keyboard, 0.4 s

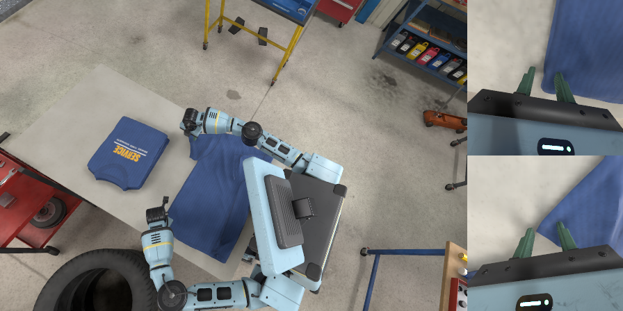R -60 1208 608, -1 100 1, 88 2 -48, 44. L -163 1208 136, 0 100 2, 89 1 -46, 38. Base. Camera 2043, 14 91 38, 99 -15 0

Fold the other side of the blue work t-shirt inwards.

R> d3 f3 s1 x13 L> d2 f3 s1 x12
